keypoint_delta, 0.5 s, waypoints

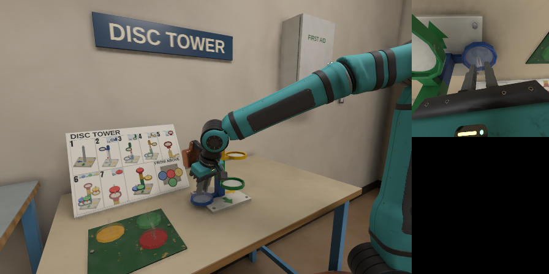R -20 314 660, -21 93 30, -74 5 -67, 18. Camera 369, 0 18 98, 100 2 0

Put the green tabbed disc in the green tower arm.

R501469492508498526468500465
